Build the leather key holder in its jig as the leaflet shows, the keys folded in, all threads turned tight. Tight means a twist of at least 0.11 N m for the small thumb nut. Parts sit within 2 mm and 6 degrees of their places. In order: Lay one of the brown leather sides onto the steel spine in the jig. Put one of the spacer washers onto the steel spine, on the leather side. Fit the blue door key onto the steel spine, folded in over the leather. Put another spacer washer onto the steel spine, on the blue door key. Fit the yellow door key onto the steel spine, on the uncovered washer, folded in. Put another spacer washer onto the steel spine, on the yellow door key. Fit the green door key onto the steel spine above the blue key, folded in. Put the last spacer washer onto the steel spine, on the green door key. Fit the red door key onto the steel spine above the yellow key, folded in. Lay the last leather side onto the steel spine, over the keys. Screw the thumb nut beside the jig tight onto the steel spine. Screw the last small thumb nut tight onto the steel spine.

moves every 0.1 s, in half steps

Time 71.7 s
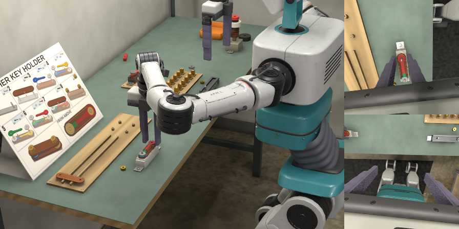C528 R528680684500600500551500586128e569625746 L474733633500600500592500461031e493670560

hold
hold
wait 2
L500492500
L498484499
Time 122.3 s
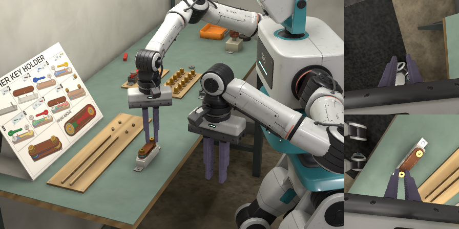C528 R475732633500600500401500489015e509646697 L518706542500600500414500551025e580669513

hold
R500502500500498500510
R500502500500498500508
hold
hold
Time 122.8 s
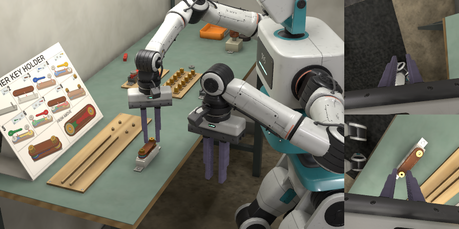C528 R475732633500600500401500489025e509646697 L518706542500600500414500551025e580669513

R498500499500492500500
R501496498500454500500
R501494498500414500500
R500496500500396500500
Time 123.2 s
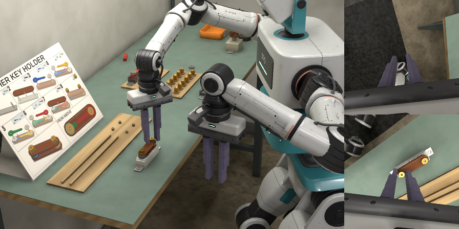C528 R475731633500600500415500448023e508647698 L518706542500600500414500551025e580669513

R499500502500394500500
R500500500500394500500
R500500500500392500500e497510505
R498500499500392500500
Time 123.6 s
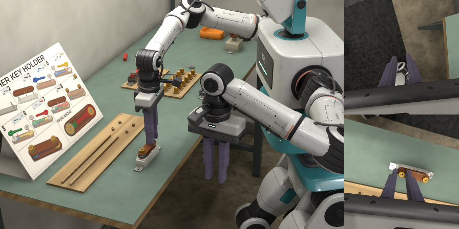C528 R475731633500600500480500402023e507651699 L518706542500600500414500551025e580669513

R498500499500394500500
R500500500500394500500
R500500500500392500500
R500500500500392500500
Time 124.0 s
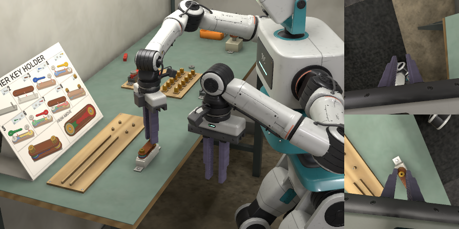C528 R475731633500600500557500418023e506654700 L518706542500600500414500551025e580669513

R500500500500394500500
R500502500500394500500
R500500500500394500500
R500500500500394500500
